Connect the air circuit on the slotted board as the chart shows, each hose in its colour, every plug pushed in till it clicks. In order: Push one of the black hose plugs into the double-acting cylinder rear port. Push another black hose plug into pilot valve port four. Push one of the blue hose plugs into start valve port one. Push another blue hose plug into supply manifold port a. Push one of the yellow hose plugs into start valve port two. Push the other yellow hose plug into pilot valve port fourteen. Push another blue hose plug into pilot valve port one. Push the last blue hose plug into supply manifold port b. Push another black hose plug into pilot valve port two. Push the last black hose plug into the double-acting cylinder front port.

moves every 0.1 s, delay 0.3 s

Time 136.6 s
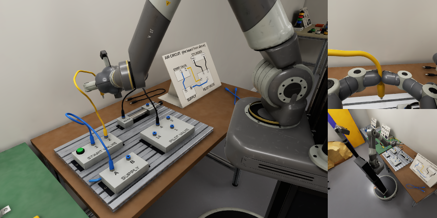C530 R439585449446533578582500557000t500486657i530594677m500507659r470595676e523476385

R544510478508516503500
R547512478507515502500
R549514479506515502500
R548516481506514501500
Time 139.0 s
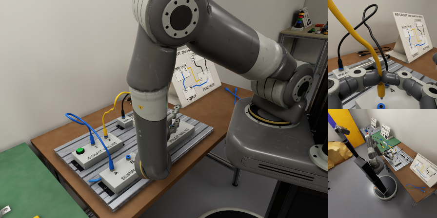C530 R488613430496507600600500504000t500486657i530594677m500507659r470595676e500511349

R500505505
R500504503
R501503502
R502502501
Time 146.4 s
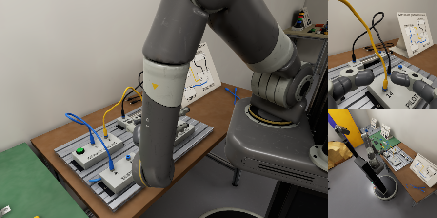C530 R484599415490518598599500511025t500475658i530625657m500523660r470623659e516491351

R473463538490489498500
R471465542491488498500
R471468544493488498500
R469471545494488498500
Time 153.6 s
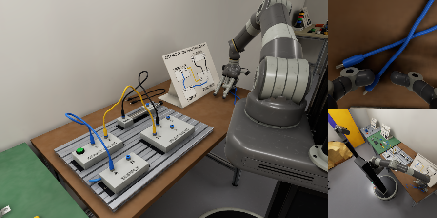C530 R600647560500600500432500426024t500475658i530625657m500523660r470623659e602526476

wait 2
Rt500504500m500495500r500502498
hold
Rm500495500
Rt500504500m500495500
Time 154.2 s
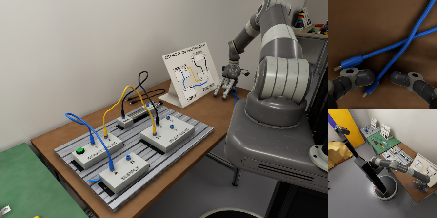C530 R600647560500600500432500426024t500475658i530625657m500523660r470623659e602526476

Rm500495500
Rt500503500m500495500
Rt500504500m500495500
Rt500504500m500495500
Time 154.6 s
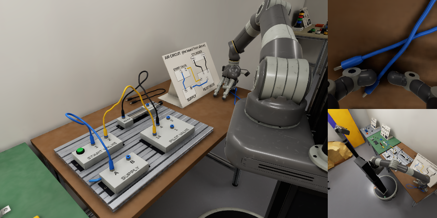C530 R600647560500600500432500427013t500480658i530625657m500516660r470622660e602526476

Rt500504500m500495500
Rt500505499m500495500
Rt500500499m500495500
Rm500494499
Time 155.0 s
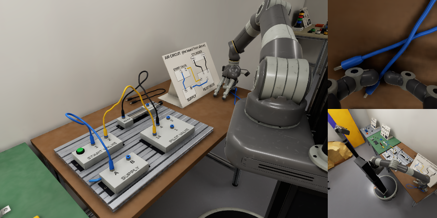C530 R600647560500600500432500427004t500483658i530625657m500511660r470622660e602526476

Rm500494499
Rt500503498i500499501m500496497
Rt500510495i500495504m500488492r500499500
R500498499t500515492i500493506m500481486r500496504
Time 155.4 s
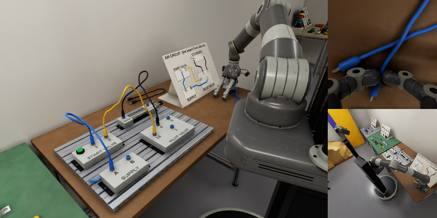C530 R600647560500600500432500427001t500483658i530625657m500507661r470622660e602526476

R500495499t500516491i500493506m500478484r500493506
R500491500i500492506r500493505
R500486500i500492506r500493505
R500480500t500515491i500492506m500477484r500493505
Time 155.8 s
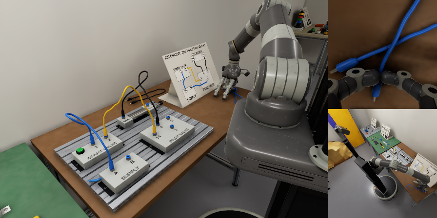C530 R600647560500600500432500427000t500485658i530620661m500507660r470618663e602525476

R500476500i500492505r500492505
R500476500i500492505
R500480500t500516490i500493504
R500486500i500493504r500496502
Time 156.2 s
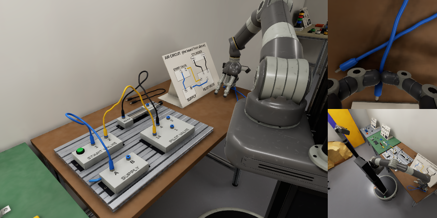C530 R600640560500600500432500426000t500485658i530611668m500507660r470610669e601520474

R500493500i500494503r500496502
Ri500495503r500496502
R500499500i500496502m500476483r500496502
Ri500496502r500496502
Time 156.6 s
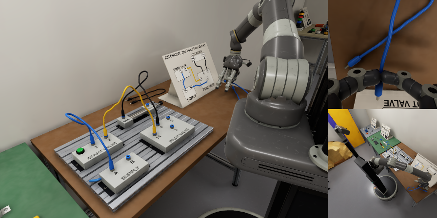C530 R600632560500600500432500427000t500486658i530602673m500507660r470603673e601517472

Ri500498501
Ri500498500r500497501
R500497500
R500493500i500498500r500498501
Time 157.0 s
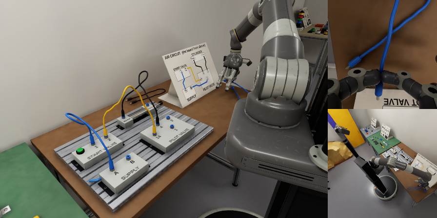C530 R600631560500600500432500427000t500486658i530597676m500507660r470599675e601517472

R500484500r500498501
R500474499
R500464498499503500500
R499456497498507500500
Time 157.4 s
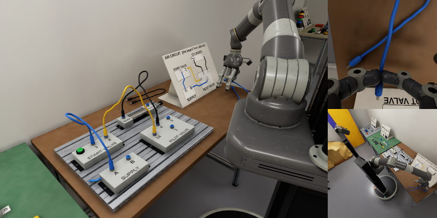C530 R600628560500600500432500426000t500486658i530595676m500507660r470596676e601515472

R498453495497511500500
R497453492495516500500
R496455490494521501500e494488493
R496456489493524501500e495490494
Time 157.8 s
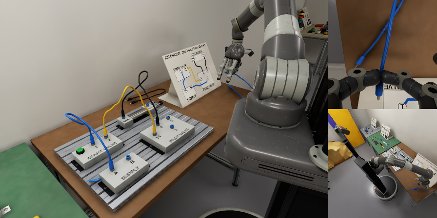C530 R600612559500600499427499432000t500486658i530595676m500507660r470595676e599506467

R497457487493526500500
R496457487493526500500
R495458487492526501500
R496458488492526501500
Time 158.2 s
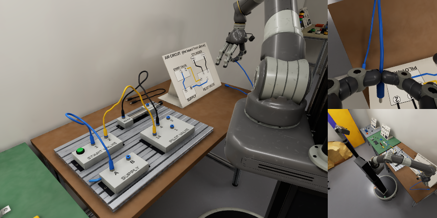C530 R598592555497600491409494459000t500486658i530595676m500507660r470595676e596500464

R497458488492526500500
R496457486492526500500
R495458486493526501500
R496458487493526501500
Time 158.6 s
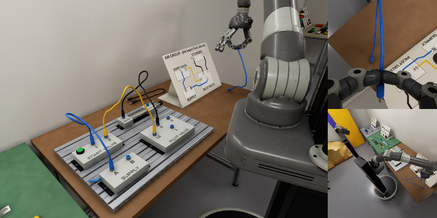C530 R596573549491598484400491499000t500486658i530595676m500507661r470595676e593497462

R497457487492527501500
R496458487492526501500
R496459487493526501500
R497459486493525500500
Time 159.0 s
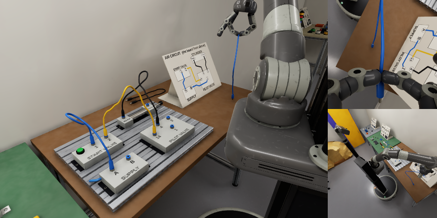C530 R594554543482596480408492539000t500486658i530595676m500507661r470595676e592494459

R497463487493522501500
R497470490494519501500
R498479493495514501500
R498486495497509501500
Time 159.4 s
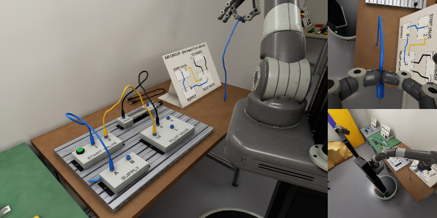C530 R592533537472594479433497574000t500486658i530595676m500507661r470595676e592491457

R499493497498505500500
hold
hold
hold
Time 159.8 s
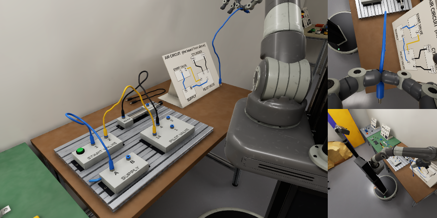C530 R592526535469593480446500584000t500486658i530595676m500507661r470595676e592491457

R500500499
hold
hold
hold
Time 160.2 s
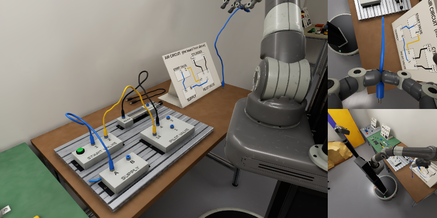C530 R592526535469593479446501584000t500486658i530595676m500507661r470595676e592491457

B499500500
B497500500
B496500500
B495500499
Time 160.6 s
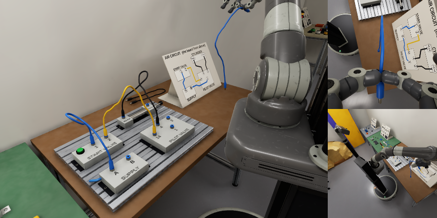C530 R592526535469593479446501584000t500486658i530595676m500507661r470595676e592491457

B494500499
B492500499
B491500499
B491500499
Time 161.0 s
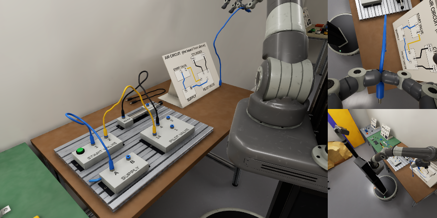C530 R593526534469593479446501584000t500486658i530595676m500507661r470595676e594491456

B490500499
B490500499
B490500499
B490500499
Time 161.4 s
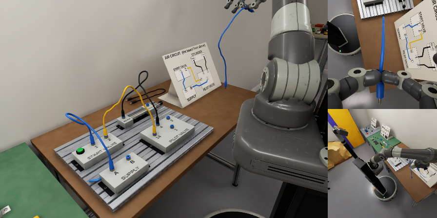C530 R597526532469593479446501584000t500486658i530595676m500507661r470595676e598491454

B491500500
B491500500
B492500500
B493500500
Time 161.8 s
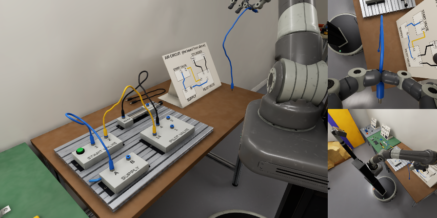C530 R602526530469593479446501584000t500486658i530595676m500507661r470595676e602491453

B494500501
B496500501
B497500501
hold
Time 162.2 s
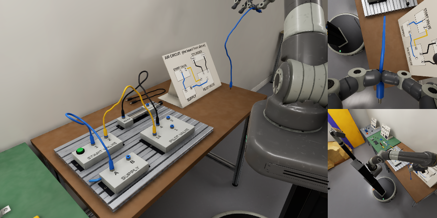C530 R604526529469593479446501584000t500486658i530595676m500507661r470595676e605491451

hold
B499500501
B497500501
B495500500
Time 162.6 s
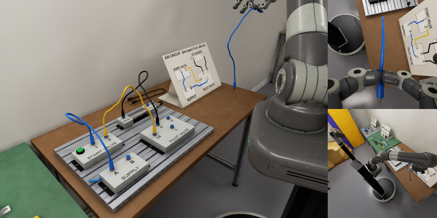C530 R605526529469593479446501584000t500486658i530595676m500507661r470595676e606491451

B494500500
B493500500
B492500499
B491500499
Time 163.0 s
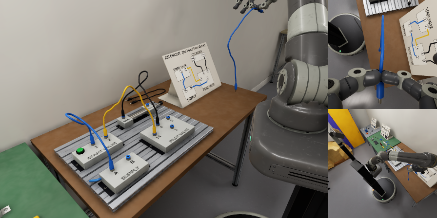C530 R606526528469593479446501584000t500486658i530595676m500507661r470595676e607491450

B491500499
B490500500
B490500500
B490500500
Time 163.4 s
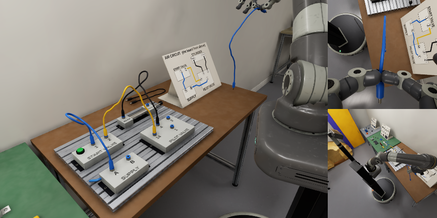C530 R610526527469593479446501584000t500486658i530595676m500507661r470595676e611491449

B490500499
B491500500
B492500500
B492500500
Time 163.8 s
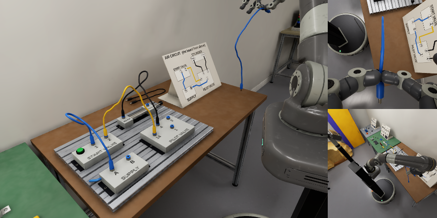C530 R614526525469593479446501584000t500486658i530595676m500507661r470595676e615491447

B493500500
B495500500
B496500501
hold
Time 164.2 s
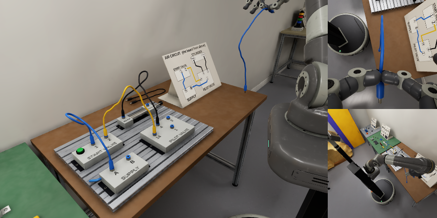C530 R617526524469593479446501584000t500486658i530595676m500507661r470595676e618491446

hold
B499500500
B498500501
B496500501
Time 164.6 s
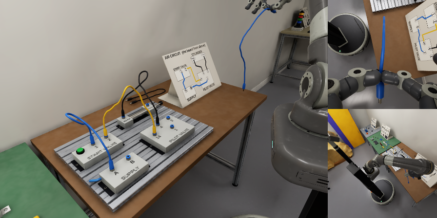C530 R619526523469593479446501584000t500486658i530595676m500507661r470595676e619491446

B495500500
B494500500
B493500500
B491500500
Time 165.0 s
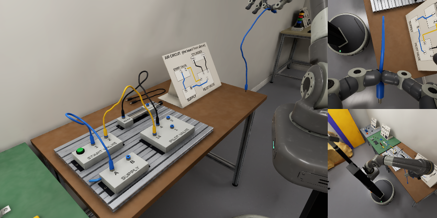C530 R619526523469593479446501584000t500486658i530595676m500507661r470595676e621491445

B491500499
B490500499
B490500499
B490500500
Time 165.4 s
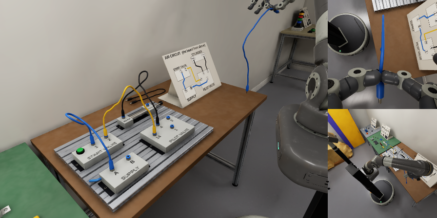C530 R622526521469593479446501584000t500486658i530595676m500507661r470595676e624491444

B490500500
B490500500
B491500500
B492500500
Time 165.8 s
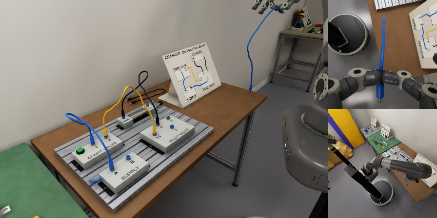C530 R627526520469593479446501584000t500486658i530595676m500507661r470595676e628491442

B493500500
B494500500
B496500501
B497500501
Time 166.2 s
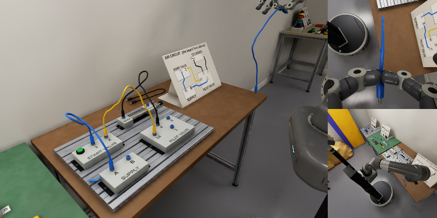C530 R631526518469593479446501584000t500486658i530595676m500507661r470595676e632491440

hold
hold
B498500500
B497500500
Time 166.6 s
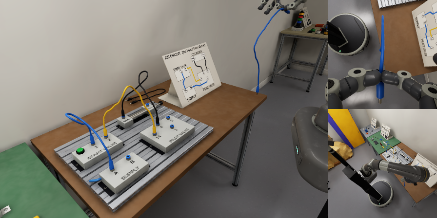C530 R632526518469593479446501584000t500486658i530595676m500507661r470595676e633491440

B496500500
B494500500
B493500500
B492500500
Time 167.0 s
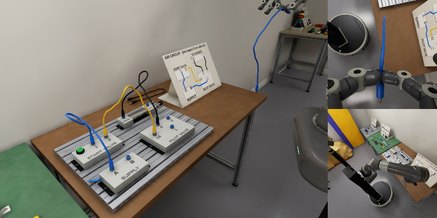C530 R633526517469593479446501584000t500486658i530595676m500507661r470595676e634491439

B491500500
B490500500
B490500500
B490500500
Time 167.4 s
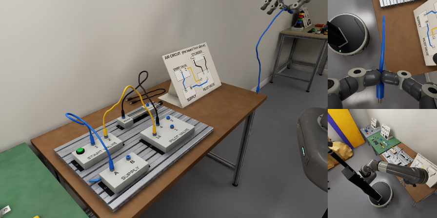C530 R636526516469593479446501584000t500486658i530595676m500507661r470595676e637491438

B490500500
B490500500
B491500500
B492500500
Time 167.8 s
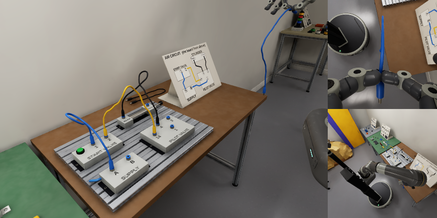C530 R640526514469593479446501584000t500486658i530595676m500507661r470595676e641491436

B493500500
B494500500
B495500500
B496500500
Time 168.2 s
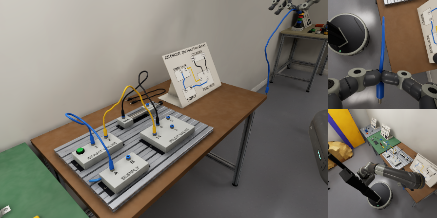C530 R643526513469593479446501584000t500486658i530595676m500507661r470595676e645491435

hold
hold
B499500501
B497500501
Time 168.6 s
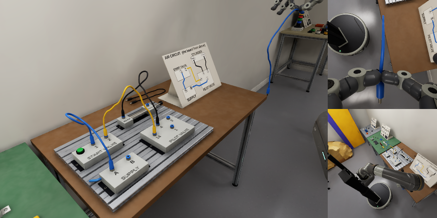C530 R645526512469593479446501584000t500486658i530595676m500507661r470595676e646491434

B496500500
B495500500
B493500500
B492500500
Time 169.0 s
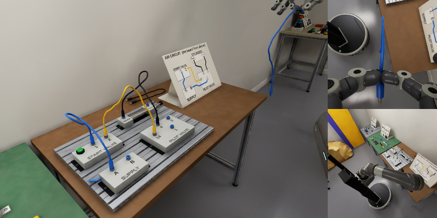C530 R646526512469593479446501584000t500486658i530595676m500507661r470595676e647491434

B491500500
B491500500
B490500500
B490500500
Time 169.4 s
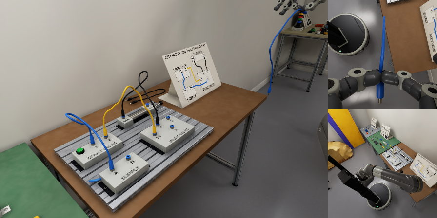C530 R649526511469593479446501584000t500486658i530595676m500507661r470595676e650491433

B490500500
B490500500
B491500500
B491500500
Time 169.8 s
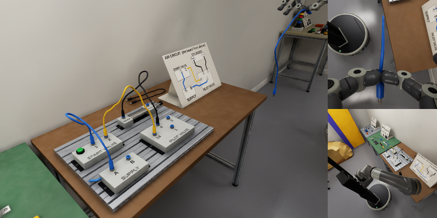C530 R653526509469593479446501584000t500486658i530595676m500507661r470595676e654491431

B492500500
B493500500
B495500500
B496500500
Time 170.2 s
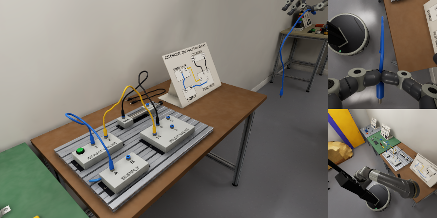C530 R657526507469593479446501584000t500486658i530595676m500507661r470595676e658491430

hold
B499500500
B498500500
B495500501
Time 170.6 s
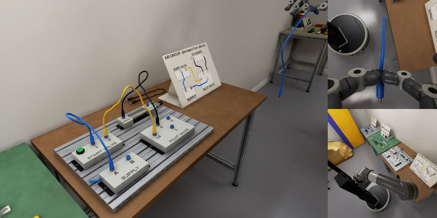C530 R658526507469593479446501584000t500486658i530595676m500507661r470595676e660491429

B494500501
B495500500
hold
hold
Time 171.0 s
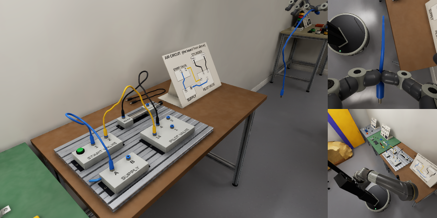C530 R660526506469593479445501584000t500486658i530595676m500507661r470595676e661491428

hold
hold
hold
hold
